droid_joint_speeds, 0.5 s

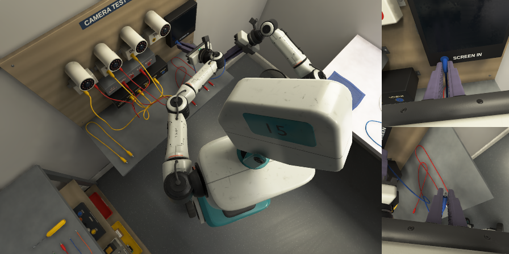R joints 74 42 -59 73 97 -79 -134, 605 -186 147, 19 54 -82, -28 -77 -58, 11. L joints 79 -13 -86 44 10 -82 -90, 734 16 169, 83 40 -39, 43 -90 0, 11. Torso joints 342. Base. Camera 2 248 1038, 31 -15 -94, -32 -95 4

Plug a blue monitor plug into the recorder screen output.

[0.00, -0.01, 0.00, -0.01, 0.00, 0.00, 0.00, 1.00, 0.01, -0.02, 0.01, -0.10, 0.00, 0.08, -0.02, 1.00, 0.000, 0.000, 0.000, 0.000]
